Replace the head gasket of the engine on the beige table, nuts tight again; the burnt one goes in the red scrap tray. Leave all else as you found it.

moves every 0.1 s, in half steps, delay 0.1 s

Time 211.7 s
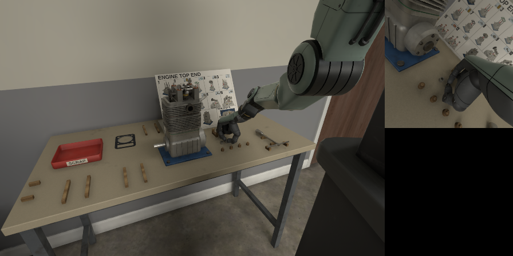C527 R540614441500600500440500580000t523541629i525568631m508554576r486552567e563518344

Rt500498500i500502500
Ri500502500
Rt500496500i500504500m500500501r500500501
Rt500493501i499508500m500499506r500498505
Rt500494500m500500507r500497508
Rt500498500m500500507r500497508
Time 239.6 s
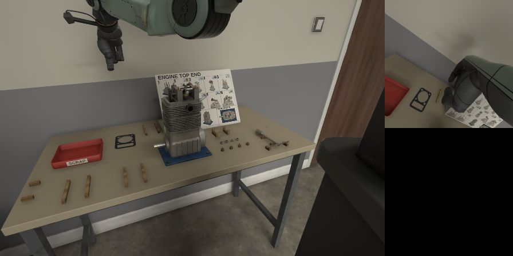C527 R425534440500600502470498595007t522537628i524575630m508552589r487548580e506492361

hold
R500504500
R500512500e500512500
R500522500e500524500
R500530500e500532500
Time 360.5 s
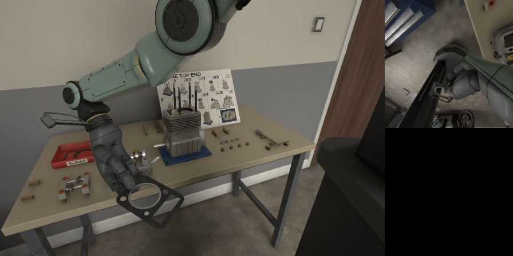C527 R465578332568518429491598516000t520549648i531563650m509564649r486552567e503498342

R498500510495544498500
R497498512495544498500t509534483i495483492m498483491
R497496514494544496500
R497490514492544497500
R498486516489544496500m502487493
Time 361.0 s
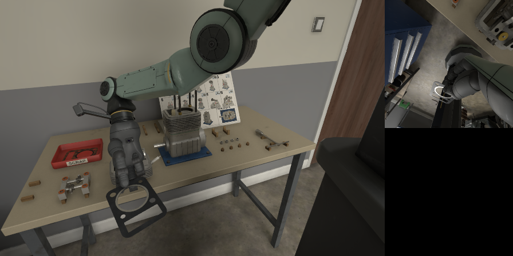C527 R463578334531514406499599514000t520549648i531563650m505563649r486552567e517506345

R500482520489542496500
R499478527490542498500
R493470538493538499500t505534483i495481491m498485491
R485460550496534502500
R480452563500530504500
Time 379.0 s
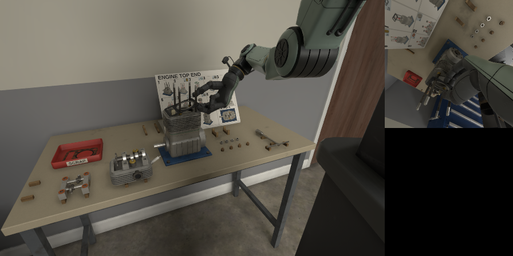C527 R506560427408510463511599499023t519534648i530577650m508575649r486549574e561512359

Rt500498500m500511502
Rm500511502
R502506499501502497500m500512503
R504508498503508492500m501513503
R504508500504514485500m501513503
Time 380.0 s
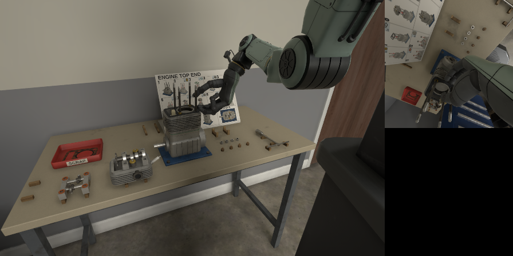C527 R508562428407532481532595504036t519529648i531583650m508586650r486549579e560516348

R500500500508506468500m501502501
R497498499505502467500m500495499
R496502500503500472500m500494498
R497514499503500481500m500494498
R499526498500500491500m500497499
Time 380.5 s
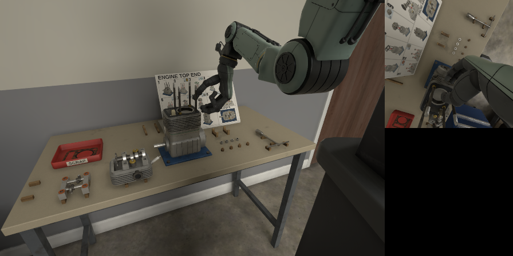C527 R509563429419558489558581508036t519529648i531583650m508586651r486549579e557517345

R499530498
R500526500
R498520501
R499514498
R499508498
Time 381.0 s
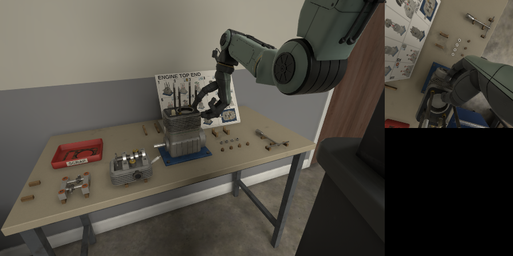C527 R509570429422561489561579508034t519529648i531583650m508583650r486549579e556517345

R500504500
R500502500
hold
hold
R503486503
R511470504t501501500
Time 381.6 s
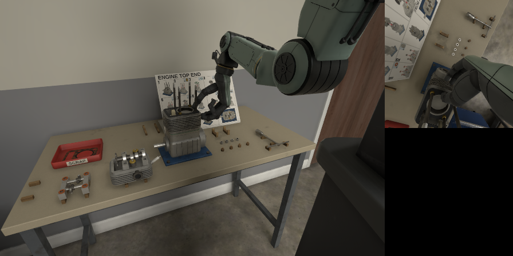C527 R509571428422561489561579508035t519529649i531583650m508583650r486549579e556517345

R526460510t500501500
R540456515
R548456520500500500500
R550460520
R542470517
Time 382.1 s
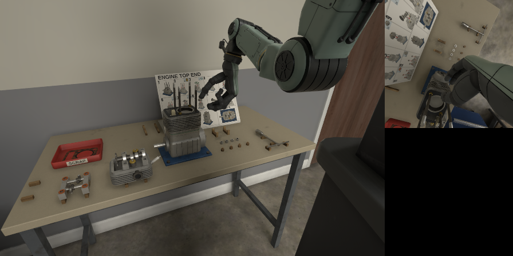C527 R517561432422561490561579508034t519530649i531583650m508583650r486549579e558516348

R529478511
R514488507
hold
R500500500
hold
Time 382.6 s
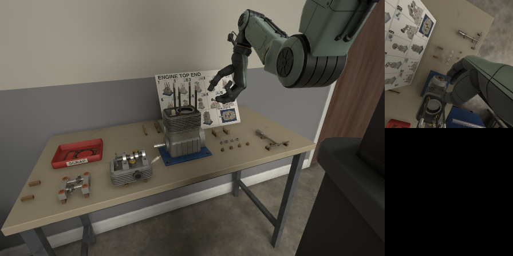C527 R524556435422561489561579508034t519530649i531583650m508583650r486549579e559515351

hold
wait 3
R500504500
R500514500e499512498
R500522500e500524500
R500518500e500522500
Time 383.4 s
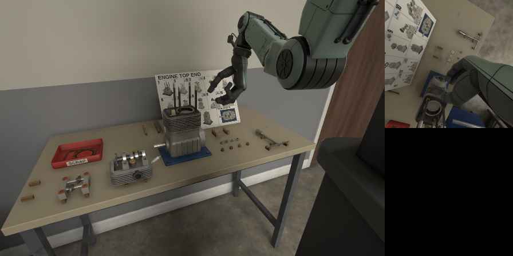C527 R524558434422562489561579508034t519530649i531583650m508583650r486549579e559516351

hold
R500500500
hold
hold
hold
Rt500499500i500501500
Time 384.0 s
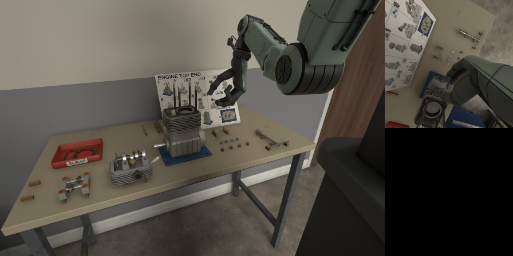C527 R524559435422561489561579508034t519530649i531583650m508583650r486549579e559519351

Rt500493501i500509502m500504501r500499503
Rt500480503i499523503m499516503r500497520
Rt500468501i498530501m498524503r498521552
Rt500467498i497528498m497536499r497560561
Rt500476496i497518497r498576541
Ri499511497m499517497r500550514
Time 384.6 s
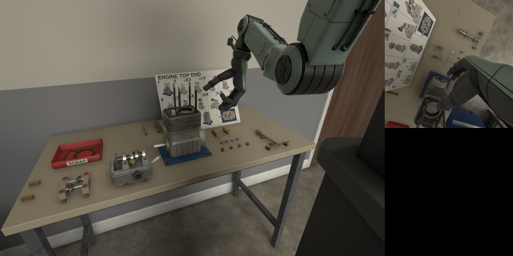C527 R524559435422561489561579508093t519499650i529614652m507608653r484568633e559519351

Rr500522499
Ri500503499r500510499
hold
hold
hold
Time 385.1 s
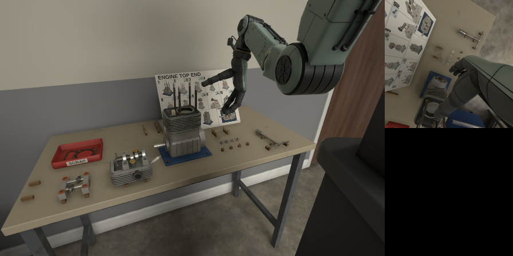C527 R524559435422561489561579508115t519487647i527626649m505625650r484624646e559519351

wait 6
R488484512511496500500t500508501i500494501m500496500r500497500
R473466527522492501500t500509501i500492501m500494500r500494500
R457446536533488501500t500508501i500493501r500491500
R447430543540484502500i500496500m500494500r500496500
R441422541543482503500t500504500m500498500r500496500
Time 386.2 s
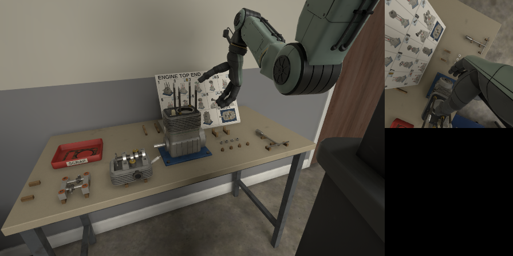C527 R518552440422563494560577524104t519495649i527618650m505620650r484620646e558519351

R439420535543482503500t500510502i500495501m500497501
R434430520541480499500t500501500i500499500m500499500
R426446502541474493500t500497500i500501500
R414470479537466486500
R405488458536460478500
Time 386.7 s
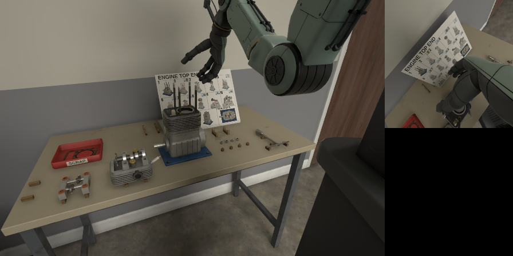C527 R503534448423563503552561559095t519501650i527614650m506616650r484616646e553519349

R403494448536456473500
R405498441536456471500
R413510440532458473500
R423526440525460476500
R432546440516464478500
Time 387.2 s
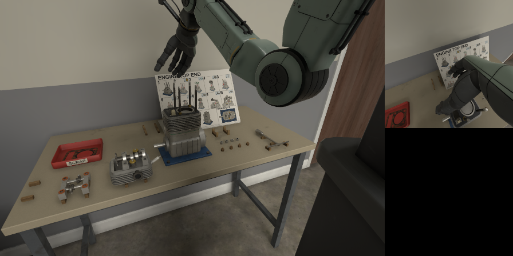C527 R475532433442582500528520594100t519497649i527616650m506616650r484616646e547521340

R439562441509470476500
R447570438507470477500
R451574434506470478500
R457574431506470478500
R459572431507468477500
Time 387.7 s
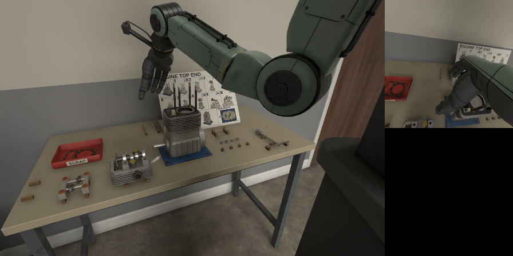C527 R459550415464593495500506600100t519497649i527616650m506616650r484616646e545522333

R464572426509466476500
R469572424509464476500
R475572422510464478500
R477568423510464478500
R485556437509470481500
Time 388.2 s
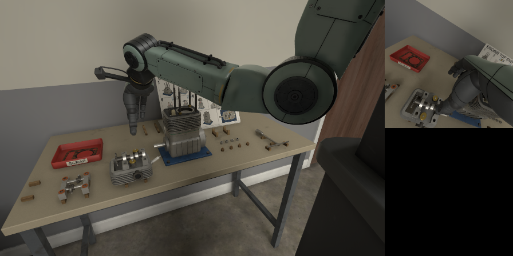C527 R451569397487599495471501596100t519497649i527616650m506616650r484616646e546523327

R493540453505478487500
R496520476502488495500
R499506494
hold
hold
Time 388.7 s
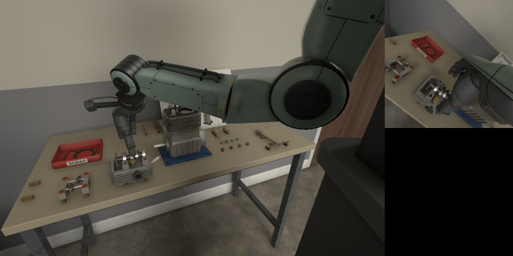C527 R449580384500600501451500587100t519497649i527616650m506616650r484616646e546523325

hold
hold
hold
R500514500
R500532500
R498544501
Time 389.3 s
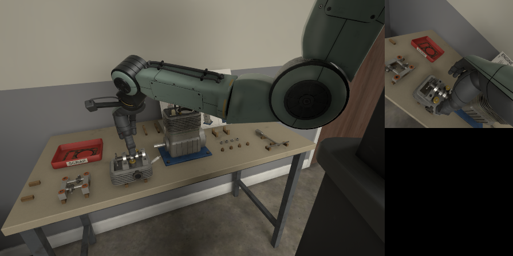C527 R449581384500600500452500588100t519497649i527616650m506616650r484616646e546523325

R498548501
R500542500
R502534499
R502524499
R502514499
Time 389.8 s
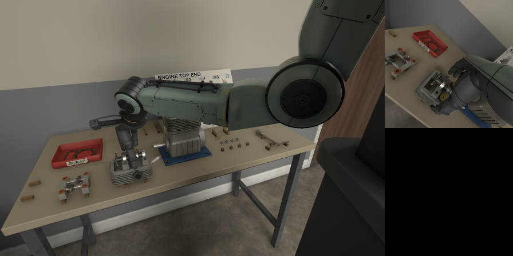C527 R449593384500600500452500588100t519497649i527616650m506616650r484616646e545523325

R500506500
R500502500
hold
hold
Rt500502500i500498500m500496501r500498500
Rt500503500i500496500m500495501r500496500
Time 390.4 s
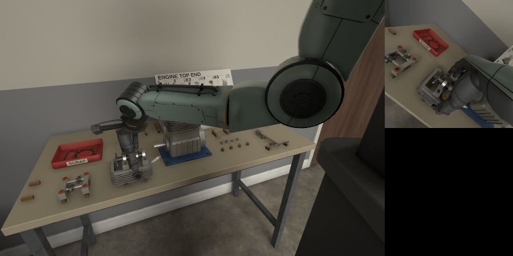C527 R449595384500600500452500588100t519497649i527616650m506616650r484616646e545523325

Rm500495500
Rt500503500i500496500m500496500r500496500
Rt500503500i500496500m500496500r500496500
Ri500496500m500495500r500496500
Rt500503500i500496500m500495500r500496500
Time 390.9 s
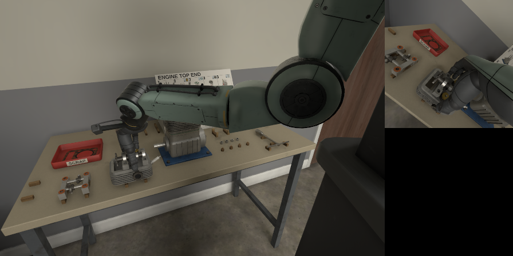C527 R449595384500600500452500588088t519502649i527609650m506609650r484610646e545523325

Ri500496500m500495500r500496500
Rt500502500i500501500m500495500r500496500
Rt500502500m500495500r500496500
Rt500502500m499495500r500495500
Rt500502500m500499500r500496500
